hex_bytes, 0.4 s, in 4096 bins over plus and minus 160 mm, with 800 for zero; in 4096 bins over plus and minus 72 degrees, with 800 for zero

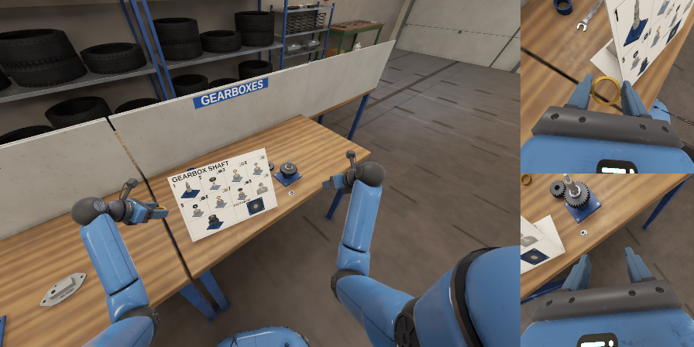R 296 581 514, -11 82 56, 98 0 18, 62. L -378 604 406, 31 78 54, 87 0 -49, 53. Base. Camera 799, 0 71 70, 100 0 0

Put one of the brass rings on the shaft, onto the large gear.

8008008008008008005728008008008008008008B8A3621692E
